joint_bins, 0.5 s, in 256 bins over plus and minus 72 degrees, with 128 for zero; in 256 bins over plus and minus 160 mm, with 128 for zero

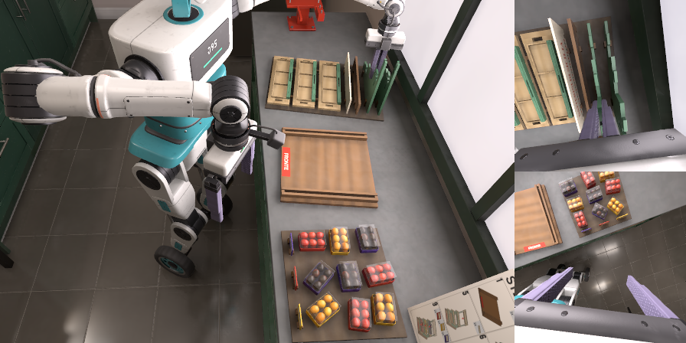R joints -13 130 26 107 -50 86 -150, 383 -333 1152, 0 0 -100, 0 -100 0, 128. L joints 99 56 -114 52 -69 79 -79, 541 509 942, 4 -12 -99, 95 31 0, 8. Torso joints 397. Base. Camera 606 -736 1816, -24 57 -79, 90 43 4

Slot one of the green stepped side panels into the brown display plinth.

128 128 128 128 128 128 128 255 143 127 131 137 124 142 139 1 128 128 128 128
